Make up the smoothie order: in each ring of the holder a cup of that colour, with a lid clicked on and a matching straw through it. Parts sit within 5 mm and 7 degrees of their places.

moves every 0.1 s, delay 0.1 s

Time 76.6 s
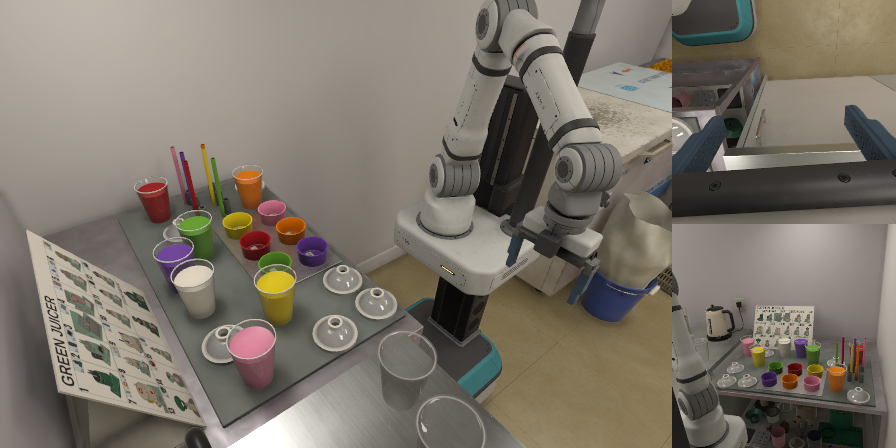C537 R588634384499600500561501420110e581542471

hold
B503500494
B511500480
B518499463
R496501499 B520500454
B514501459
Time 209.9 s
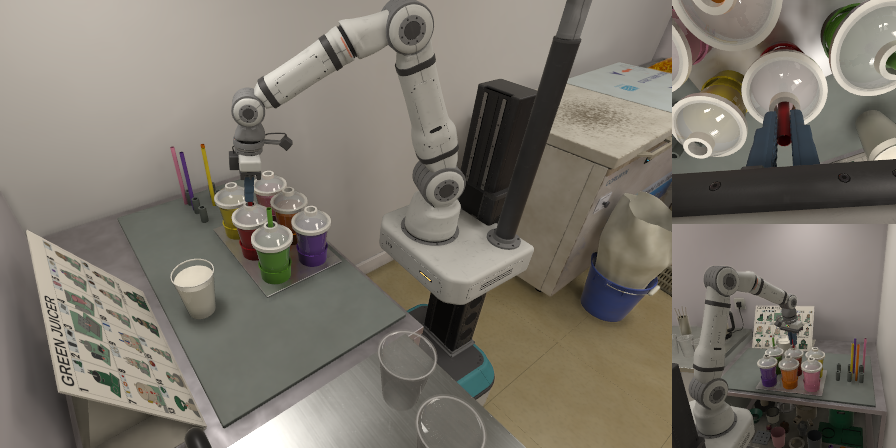C537 R443643469489599498523501403011e533545482

hold
hold
hold
hold
hold
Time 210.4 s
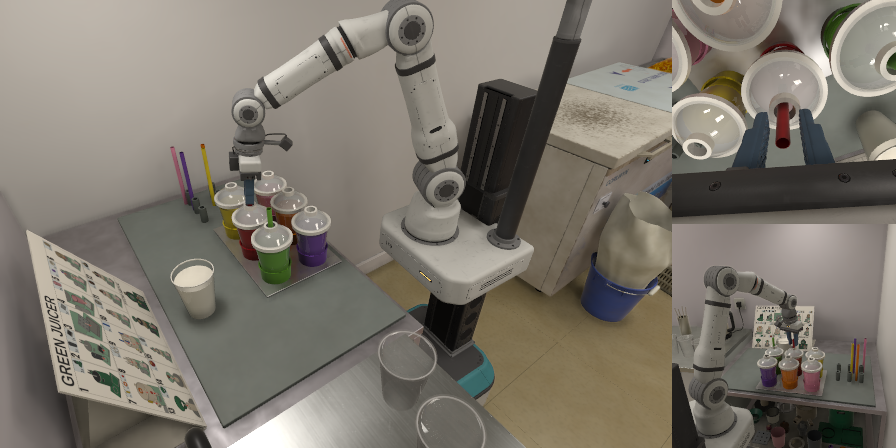C537 R443643469489599498523501403027e533545482

R500491500
R500481501500499500500
R500471502500495499500
R498468504501491499500
R493473511502486499500
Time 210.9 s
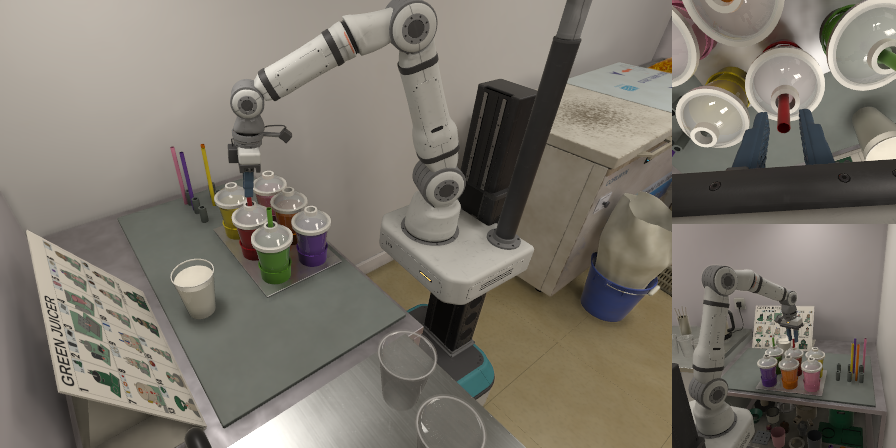C537 R443636469490599498526501403027e535544482

R488481518503482499500
R483490524503481498500
R480495527503481498500
R479498529503480498500
R479499530503480499500
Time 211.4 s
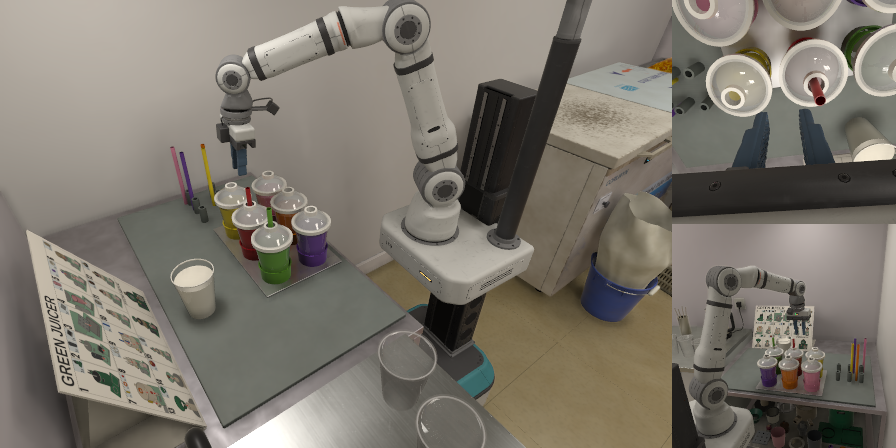C537 R437627478493600500553503415027e531546484

R480501531502480499500
R479502531502480498500
R479502531503480498500
R478502530503481499500
R478503531503481499500
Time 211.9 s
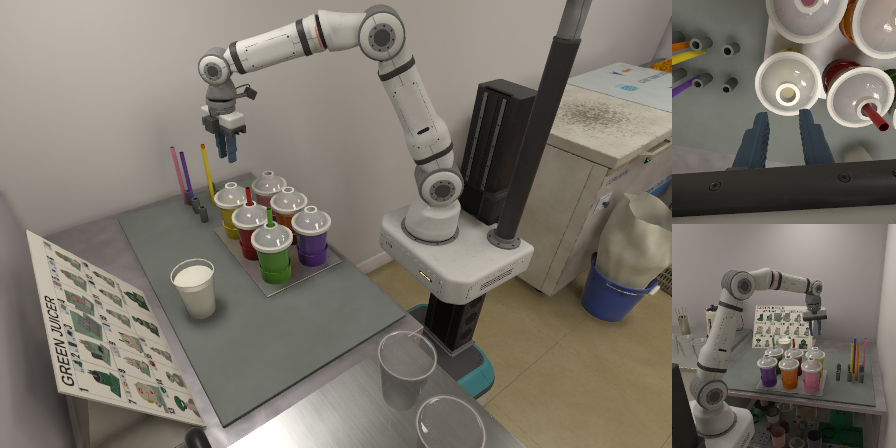C537 R426628494496600501579504439027e520551489

R478503532503480499500
R478504532503480499500
R478503531503480499500
R478503531503480499500
R477504532503480499500
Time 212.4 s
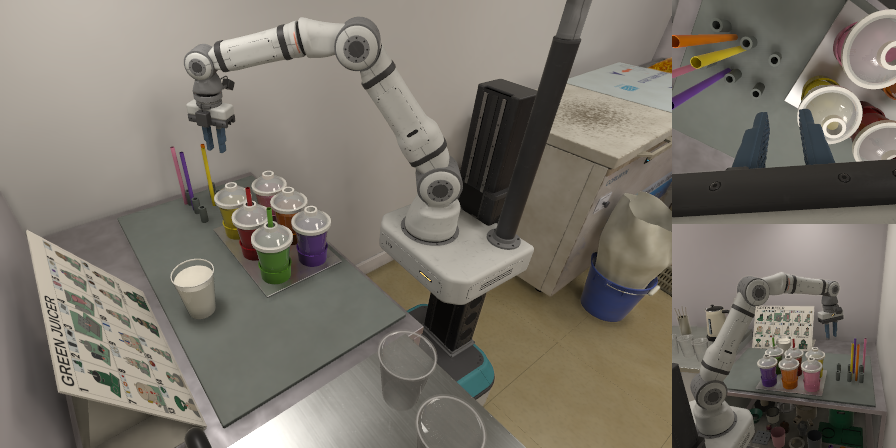C537 R416629510498600505595504470027e508558494

R478504532503480499500
R478503532503481499500
R478503531503481498500
R478504531503481498500
R481504526502483499500
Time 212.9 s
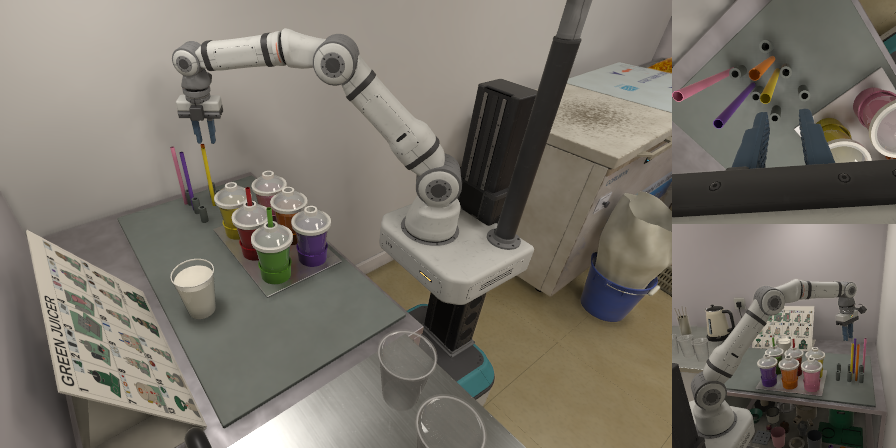C537 R405631527499600509600501505027e497569501

R487503520502488500500
R493501511501493500500
hold
hold
hold
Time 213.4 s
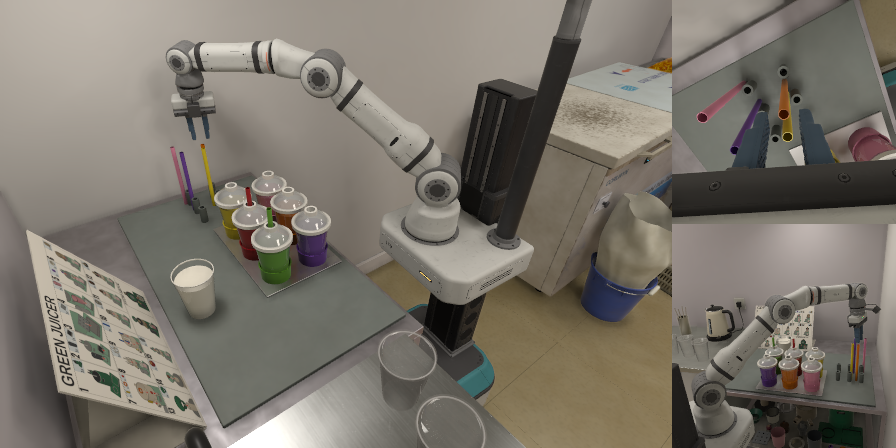C537 R399632536498599511597499524027e490577506

R500506500
R500514500500501500497
R500520500500501500496
R500521500
R501520500
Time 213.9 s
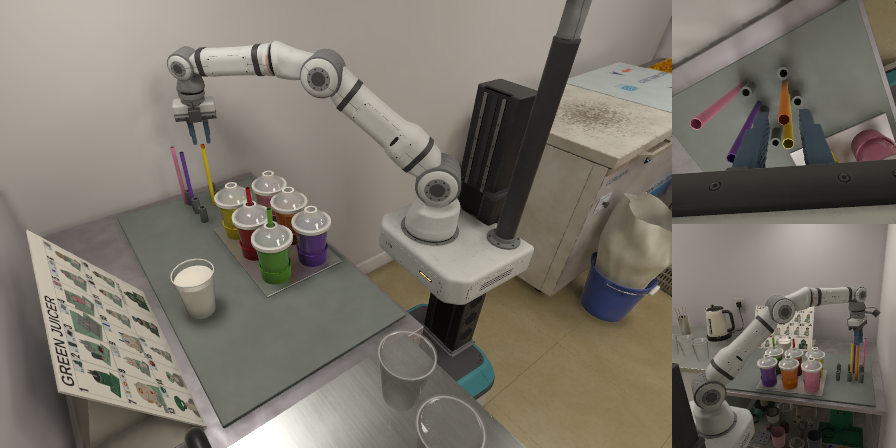C537 R399637536498599511597499523026e490577506

R500517500500500500497
R500512500
R500507500500500500497
hold
R500500500500500500497
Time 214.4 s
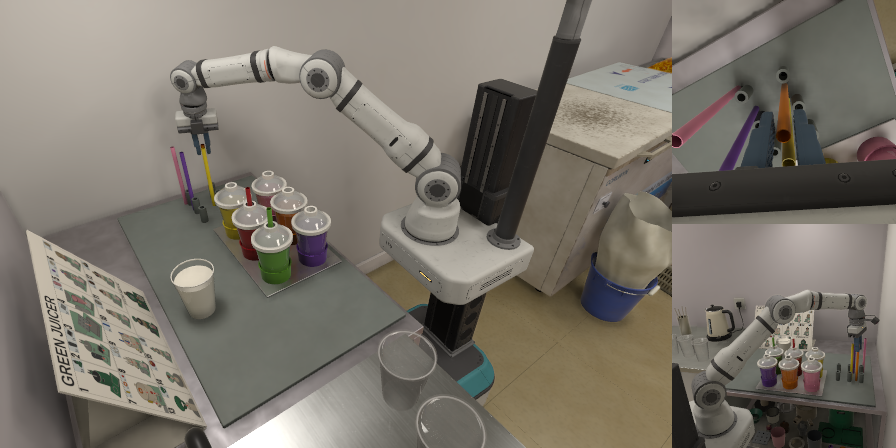C537 R399645536498599511597499523017e490577506

hold
R500500500500500500497
hold
R500500500500500500497
R500498500
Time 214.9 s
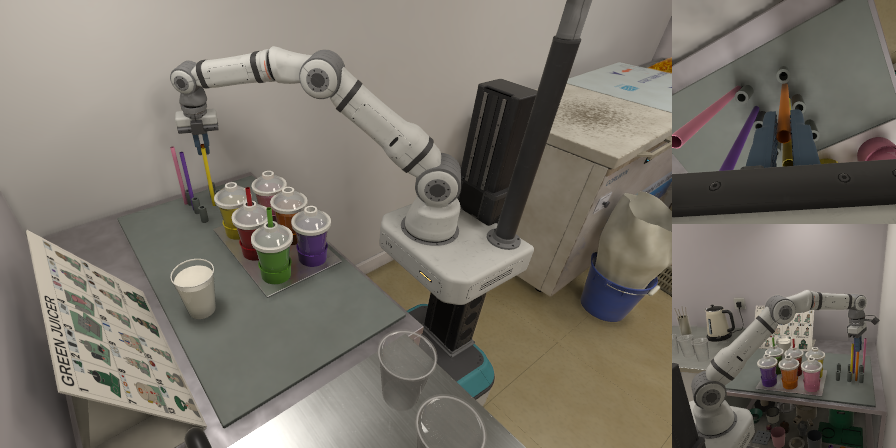C537 R399645536498599511597499523012e490577506

R500491500
R501481500
R501466501
R503455502
R511453506
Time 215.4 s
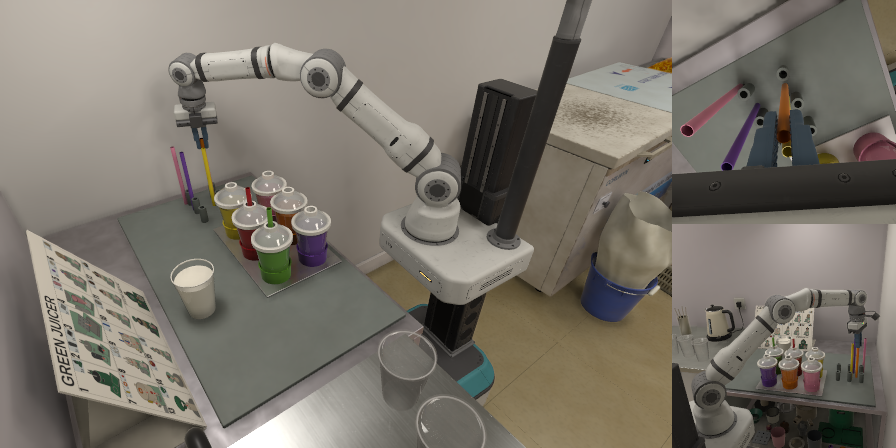C537 R399638536498599511597499523011e490577506

R522457508
R532464500
R537470487
R539475472
R539477465
